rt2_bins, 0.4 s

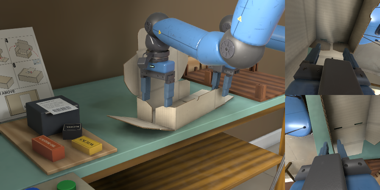R 445 -168 61, 11 1 -99, 99 1 11, 30. L 514 93 82, 0 0 -100, -100 0 0, 76. Base. Camera -181 964 466, 62 -72 -32, -76 -65 0

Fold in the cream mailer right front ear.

0 129 113 127 128 122 128 173 128 128 128 128 128 128 48 128 128 128
